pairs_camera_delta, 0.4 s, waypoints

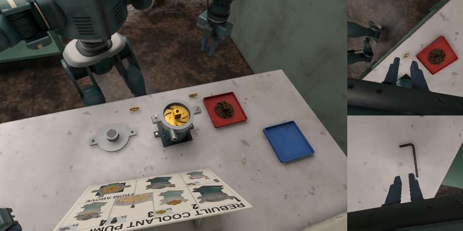R -438 315 518, -7 49 87, -74 56 -37, 17. L 128 -247 719, -7 49 87, 78 57 -26, 24. Base. Camera 705, 7 -50 -86

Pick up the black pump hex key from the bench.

R: position x=-13 y=+19 z=-4 rotation rx=-0.9 ry=+1.0 rz=+1.8 | L: position x=+0 y=+0 z=+0 | base forward=+0 left=+0 turn_left=+0.0
